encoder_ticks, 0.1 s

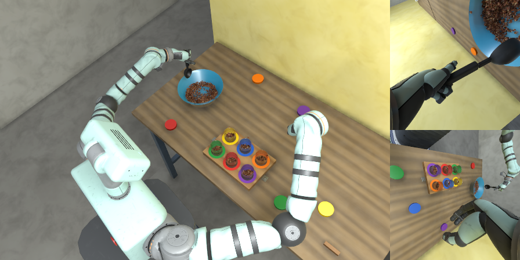R joints 81 53 -39 77 120 -106 -50, 616 -216 328, 61 -19 -77, -23 88 -41, 26, tips 13 20 104, 17 59 105, 4 59 105. L joints 33 58 -2 83 79 -45 -75, 651 473 242, 81 45 -37, -47 88 4, 0, tips 55 -81 66, 19 -34 51, 4 -35 46. Torso joints 266. Base. Camera 58 -500 1292, 26 49 -83, 76 -63 -13
2972,2656,1606,2926,3410,847,1482,26,13,20,104,17,59,105,4,59,105,2427,2712,2020,2987,2945,1533,1190,0,55,-81,66,19,-34,51,4,-35,46,266,0,0,2048

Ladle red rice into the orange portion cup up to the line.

2972,2655,1606,2926,3410,847,1482,26,12,20,105,17,59,105,4,59,105,2428,2707,2018,2976,2968,1537,1159,0,54,-80,67,20,-36,48,4,-39,44,266,0,0,2048
